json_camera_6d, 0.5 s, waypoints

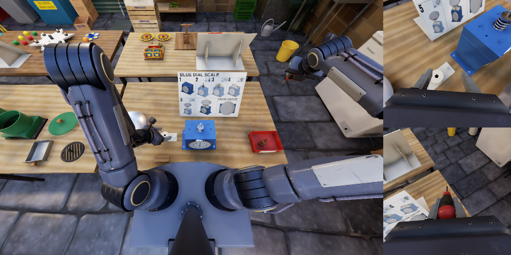R 464 -238 582, 31 -10 95, 88 40 -24, 29. L -155 34 733, 44 -4 90, 73 60 -32, 72. Base. Head 0 62. Camera 788, 0 -47 -88
{"right": {"position": [0.464, -0.238, 0.582], "rotation": [0.357, -0.909, -0.214, 0.883, 0.403, -0.242], "gripper": 0.029}, "left": {"position": [-0.155, 0.034, 0.733], "rotation": [0.530, -0.795, -0.295, 0.727, 0.605, -0.324], "gripper": 0.072}, "base": [0.000, 0.000, 0.000], "head": [0.000, 1.080]}

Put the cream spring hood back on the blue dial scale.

{"right": {"position": [0.464, -0.239, 0.582], "rotation": [0.356, -0.909, -0.215, 0.883, 0.403, -0.242], "gripper": 0.000}, "left": {"position": [-0.200, 0.057, 0.776], "rotation": [0.499, -0.825, -0.265, 0.772, 0.562, -0.296], "gripper": 0.072}, "base": [0.000, 0.000, 0.000], "head": [0.001, 1.078]}
